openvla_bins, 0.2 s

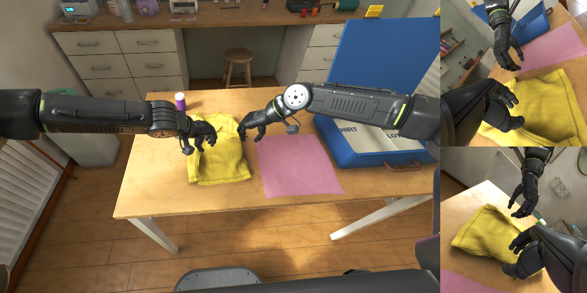R 98 -26 602, -3 61 79, -98 -16 8, 26, tips 12 20 104, 18 59 105, 3 59 106, -11 60 102, -23 61 91. L -42 -1 580, 4 60 80, -74 56 -38, 23, tips 12 -21 104, 17 -57 105, 3 -57 105, -11 -58 102, -24 -59 92. Base. Camera 541, 0 -62 -79

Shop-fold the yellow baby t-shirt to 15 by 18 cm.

129 138 122 128 124 122 84 128 128 128 128 128 128 128 128 128 128 128 128 128 128 128 130 122 133 127 116 116 75 128 128 128 128 128 128 128 128 128 128 128 128 128 128 128 128 128 128
